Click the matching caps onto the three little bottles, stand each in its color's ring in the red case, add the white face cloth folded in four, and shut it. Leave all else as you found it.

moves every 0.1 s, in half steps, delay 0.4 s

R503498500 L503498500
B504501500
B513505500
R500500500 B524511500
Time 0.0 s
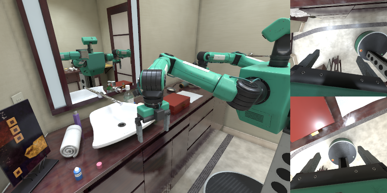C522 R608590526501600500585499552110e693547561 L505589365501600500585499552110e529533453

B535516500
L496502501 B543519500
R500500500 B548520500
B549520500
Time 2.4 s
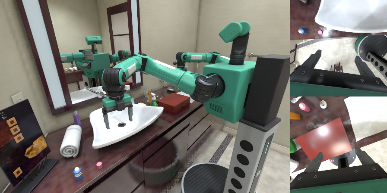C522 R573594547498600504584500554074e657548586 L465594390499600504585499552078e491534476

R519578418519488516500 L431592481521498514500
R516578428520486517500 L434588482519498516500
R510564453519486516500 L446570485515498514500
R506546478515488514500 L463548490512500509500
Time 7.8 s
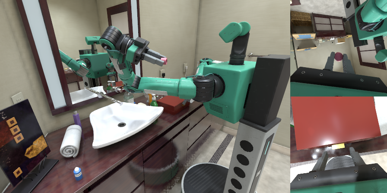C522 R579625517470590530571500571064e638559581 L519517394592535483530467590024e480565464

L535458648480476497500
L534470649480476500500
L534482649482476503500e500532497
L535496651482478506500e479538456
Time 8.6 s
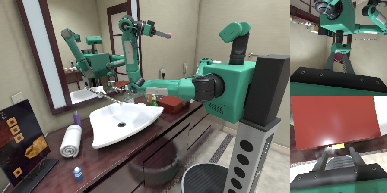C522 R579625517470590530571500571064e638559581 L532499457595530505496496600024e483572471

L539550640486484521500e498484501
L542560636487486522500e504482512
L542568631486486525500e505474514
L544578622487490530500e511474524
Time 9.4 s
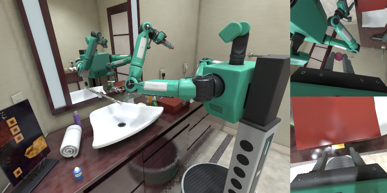C522 R579625517470590530571500571064e638559581 L549521517579560513473515595024e482567469

L519616593489500543500e526464538
L507624587490500547500e529462539
L492626580491502549500e533466545
L471628571491504554500e533458538
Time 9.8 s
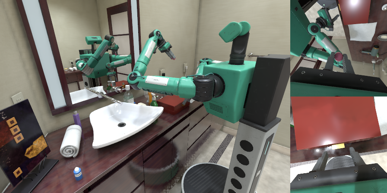C522 R579625517470590530571500571064e638559581 L556543540560579508467515593024e486560476

L447626567489506558500e539454539
L414612559488506561500e538456534
L387594549489506563500e535452527
L363568537491506562500e528454517
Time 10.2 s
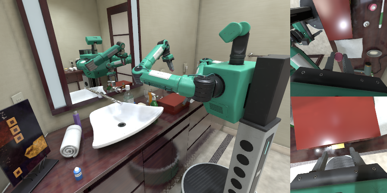C522 R579625517470590530571500571064e638559581 L555571558528596499464511593024e493551485

L357554526492504556500
L398578514494502539500
L446612505497502520500
L478610501499500508500
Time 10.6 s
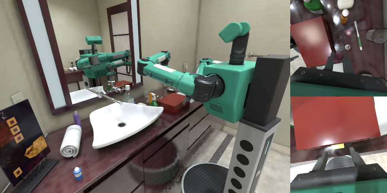C522 R579625517470590530571500571064e638559581 L532593569483598490466504594024e500542491

L494582499
L502542499
L503510498
hold
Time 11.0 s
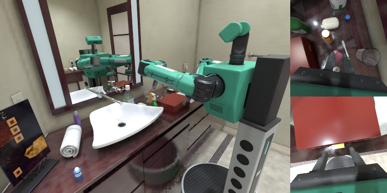C522 R579625517470591530571500571064e638559581 L517616571465593486466501594024e501549493

hold
L507522492
L510544487
L509542488
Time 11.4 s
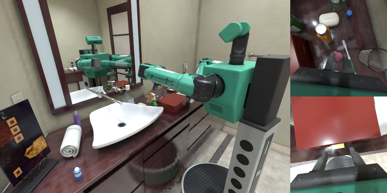C522 R579625517470590530571500571064e638559581 L517619571465593487466500594024e500552494

L504526495
L503520498
L502518499
L502518499
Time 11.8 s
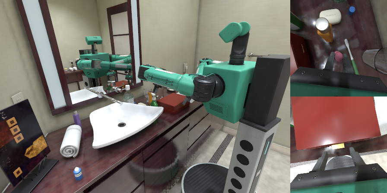C522 R579625517470590530571500571064e638559581 L519626570465593487466500594024e500555494

L502518499
L500516497
hold
L500508497
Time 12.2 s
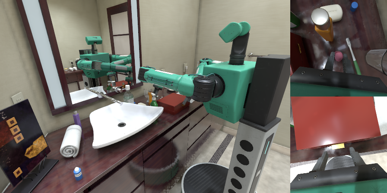C522 R579625517470590530571500571064e638559581 L519630569465593487466500594024e500558494

L500502497
L500500497
hold
hold
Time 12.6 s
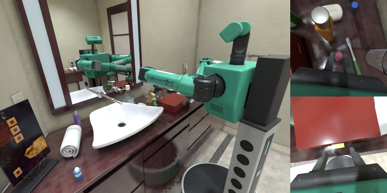C522 R579625517470590530571500571064e638560581 L519630569464593487466500594024e500558494

hold
L502466499500504500500
L505434506500510500500
L529432543500520500500
L557456580500528500500
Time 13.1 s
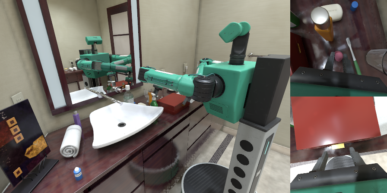C522 R579625517470590530571500571064e638559581 L519630569465593487466500594024e500558494

L576474605501526502500
L579486613501522502500
L581494612501520502500
L577500607503520500500
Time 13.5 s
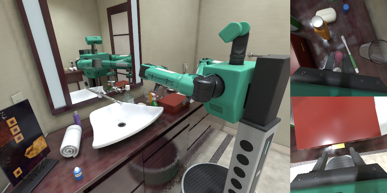C522 R579625517470590530571500571064e638559581 L525618578464593492479501598024e506552499

L565520591503526500500
L549540569503530500500
L525548537503522500500
L506544511
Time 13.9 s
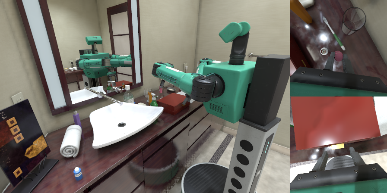C522 R579625517470590530571500571064e638559581 L542617603463593497494501600024e533556516

L497534500
L498522497
L501512494
hold
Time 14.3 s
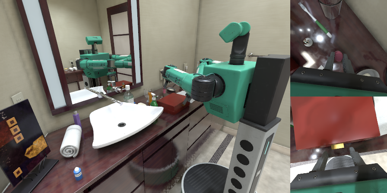C522 R579625517470590530571500571064e638559581 L548627613463593503509500600024e546563521

L500498497
hold
hold
hold
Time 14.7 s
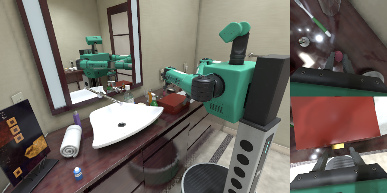C522 R579625517470590530571500571064e638559581 L548630613463593504509500600024e546565521

hold
L498496494
hold
L498498494
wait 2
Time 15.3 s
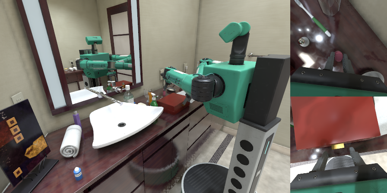C522 R579625517470590530571500571064e638559581 L548630613463593503509500600024e546565521

hold
L500500497
L500502497501502502500
hold
L499502496500500500500
hold
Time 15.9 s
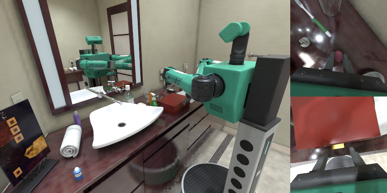C522 R579625517470590530571500571064e638559581 L548630613463593503509500600024e545565521

hold
L500500497500500500522
hold
hold
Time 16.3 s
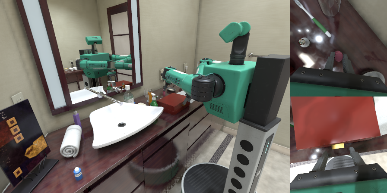C522 R579625517470590530571500571064e638559581 L548630613463593504510500600024e545565521

L499496496
L499496496
L499492496
L500464497
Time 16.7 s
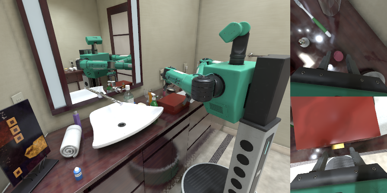C522 R579625517470590530571500571064e638559581 L548631613463593504509500600046e546565521

L494434492500498500500
L466430468500490503500
L430442443499484506500
L405462426501486504500
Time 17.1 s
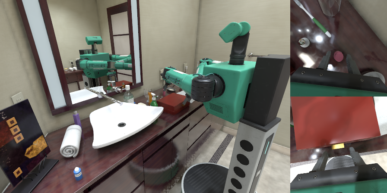C522 R579625517470590530571500571064e638559581 L548630612463593504509500600046e545563521

L395482419500488503500
L391492414498488501500
L391494414500486503500
L393496413498486504500
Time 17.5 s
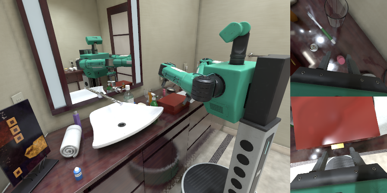C522 R579625517470590530571500571064e638559581 L538616605460591501502500600046e528554514

L394496414498486504500
L394494417500488503500
L394496417500488503500
L395502416498488504500
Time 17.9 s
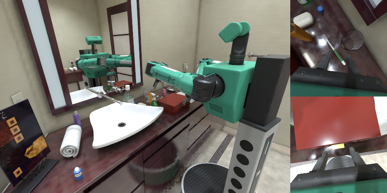C522 R579625517470590530571500571064e638559581 L514614587458591498493499600046e506550498

L402510421498488504500e453500433
L426526441500486503500
L457534462500488503500
L482524483498492504500
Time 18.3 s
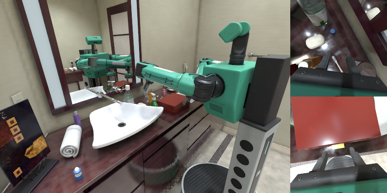C522 R579625517470590530571500571064e638559581 L491614569456589493484499599046e491548481

L496506495
L504498499500500500500
hold
L500502500
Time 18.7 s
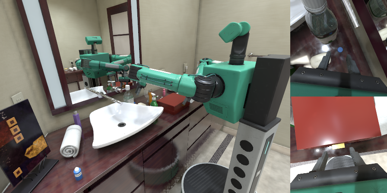C522 R579625517470590530571500571064e638559581 L476620558455588489475500597046e486550474

L485528506
L472558513
L476578511
L486580505
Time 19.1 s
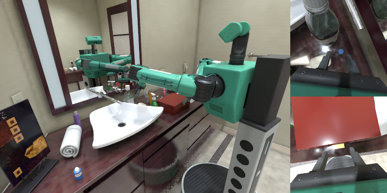C522 R579625517470590530571500571064e638559581 L476620558455588489475500597046e486551474

L496560501
L500536500
L502514499
L503504498
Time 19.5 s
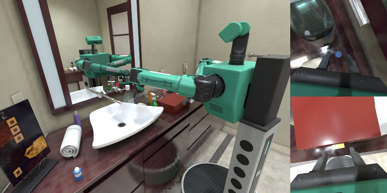C522 R579625517470591530571500571064e638559581 L471634560455588488475500597046e487559477

hold
hold
hold
hold
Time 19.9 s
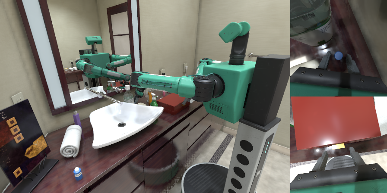C522 R579625517470590530571500571064e638559581 L471641560455588488475500597046e487562478

L503496500
L504496502
hold
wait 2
L502498499500500500460
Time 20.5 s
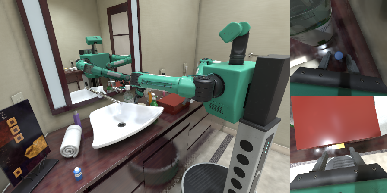C522 R579625517470590530571500571064e638559581 L471641560455588488475500597046e487562478

L502498499500500500460
L503498500500500500460
L502496499500500500476
hold
L502498499
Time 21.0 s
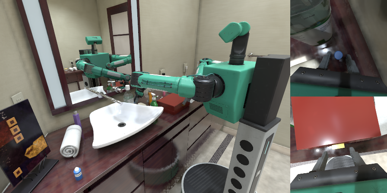C522 R579625517470590530571500571064e638559581 L471641561455588488475500597024e487562478

L504480499
L506446498
L517412490
L537392480
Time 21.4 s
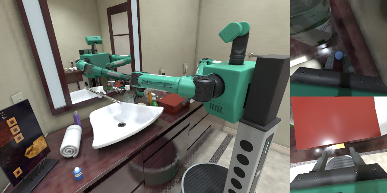C522 R579625517470590530571500571064e638559581 L471641561455588488475500597024e488562478

L549394456500502500500
L550414423499506498500e474444435
L546434398497510500500e468456417
L545446387497512500500e467470405
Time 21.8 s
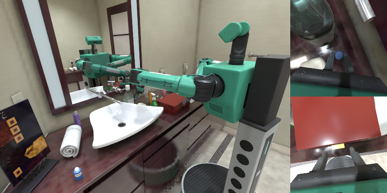C522 R579625517470590530571500571064e638559581 L475625559455588489475499597024e486553475

R500502500496500495500 L544450382499512498500e472478406
R498506504489500488500 L544452382499510498500e478482407
R495510506480498480500 L544452382497510500500e482486406
R496516508474498475500 L546452384497512500500e487490405
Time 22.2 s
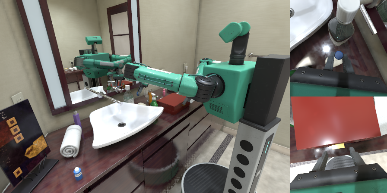C522 R579625517470590530571500571064e638559581 L485609539454588493483499598024e479543456

R498520507475500476500 L546452384497512500500e491494404
R496522505484500485500 L544452385497512500500e497496405
R496522505494500492500 L540456396499510498500
R498522504 L534464418499506498500
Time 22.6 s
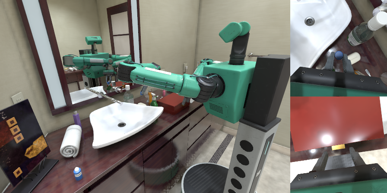C522 R578627518483597517570500571064e641562583 L493599514453588497492499600024e475540434

R500516503 L522478446497504500500
hold
L505496496
L503498500
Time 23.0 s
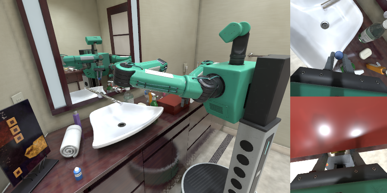C522 R577632519491599510570499571064e642566583 L501589492453588501500499600024e475540415

hold
R503498498500500500474
hold
hold
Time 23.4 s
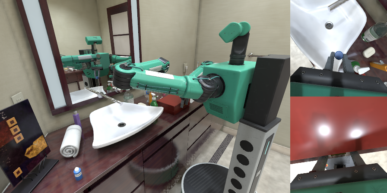C522 R576633520491599510570499571064e642566583 L502589489453588500500500600024e475540413

hold
R501482502
R498452504497500500500
R490424510
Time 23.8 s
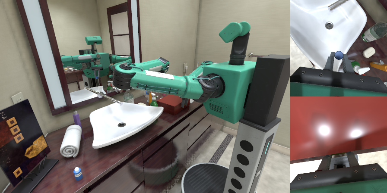C522 R576633519491599510570500571044e642566583 L502589489453588500500500600024e475540413

R482410519499500498500
R475408526499498498500
R466410535497498500500
R460418540497500500500
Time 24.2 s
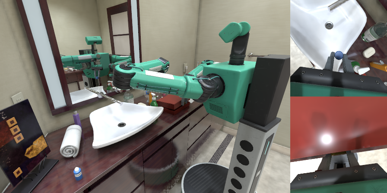C522 R575625521492599508570500571043e643561583 L502589489453588500500500600024e475540413

R453424547499500498500
R447432552499500498500
R443442557497500500500
R438452561497500500500
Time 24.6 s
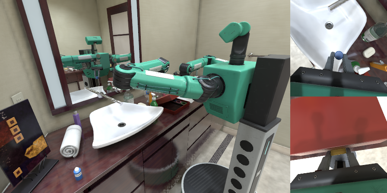C522 R568606528494600505570500571043e644552583 L502589489453588500500500600024e475540413

R438462564
R435474566500498500500
R433484567499498498500
R438492564497500500500
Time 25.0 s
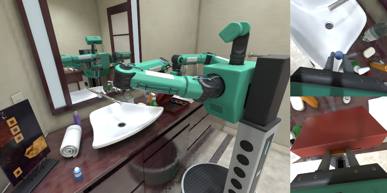C522 R556593540497600503571500571044e640547580 L502589489453588500500500600024e475540413

R448500554498500501500
R463504540
R475504526501500502500
R486502515
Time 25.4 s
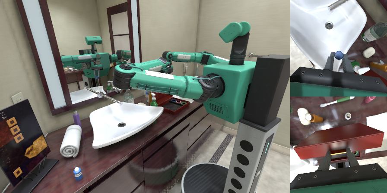C522 R541589554500600500570500571044e631546576 L502589489453588500500500600024e475540413

hold
R501498502500500503500
hold
hold
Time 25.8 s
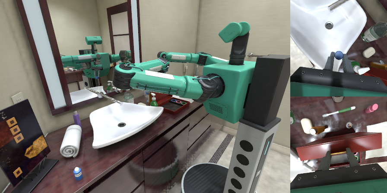C522 R535590560501600500570499571044e626547574 L502589489453588500500500600024e475540413

R502496499500500503520
hold
hold
hold
R504498499
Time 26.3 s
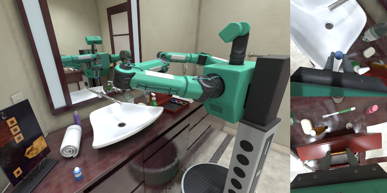C522 R535590561501600500570500571044e626547573 L502589489453588500500500600024e475540413

R506492501
R512466503
R527438513
R561430532e552462519
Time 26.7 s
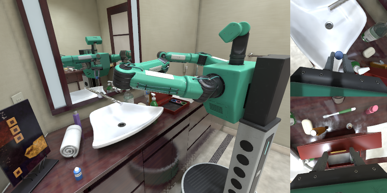C522 R535590561500600500570500571064e626547574 L502589489453588500500500600024e475540413

R597438550
R614446562
R618452564e607468530
R615454564e610462520
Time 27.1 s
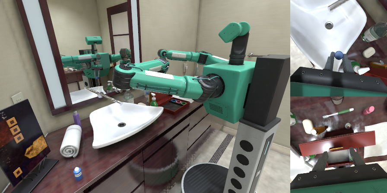C522 R538581563499600500570500571064e632541576 L502589489453588500500500600024e475540413

R611454559e602478516
R593462548e582484509
R570472537e563472498
R537484520e534476495
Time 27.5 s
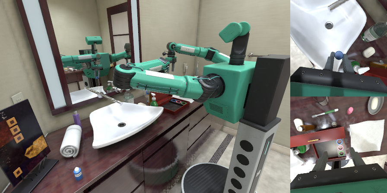C522 R562570576499600500570501571064e657534583 L502589490453588500500500600024e475540413

R514492505
hold
R502500499
hold
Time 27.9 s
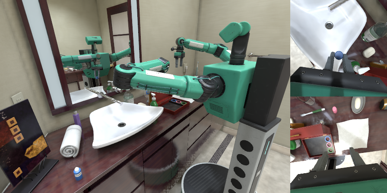C522 R580563586499600500570501571064e671529583 L502589489453588500500500600024e475541413

hold
hold
R503500498
hold
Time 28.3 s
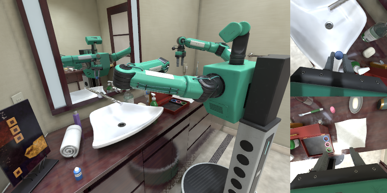C522 R580563586499600500570501571064e671529583 L502589489453588500500500600024e475540413

R504498499
hold
hold
B500503502
B500511507
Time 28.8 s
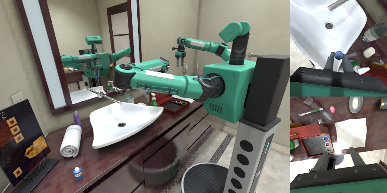C522 R580563586499600500570501571064e671529584 L502589489453588500500500600024e475540413

B499522515
B498534523
B497544529
B496552535
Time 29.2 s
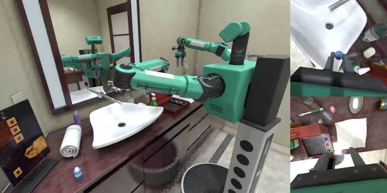C522 R578563585499600499569501572064e668529583 L501588488453588499499500600024e473540411

B495559540
B495563542
B495564543
B495564544
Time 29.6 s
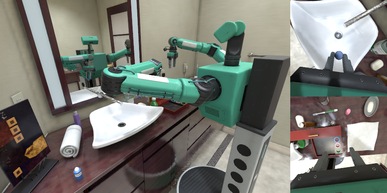C522 R551563569499600499563501578064e641529574 L482589465453588495491500600024e462541386

B495562542
B495557538
B496549533
B497540528
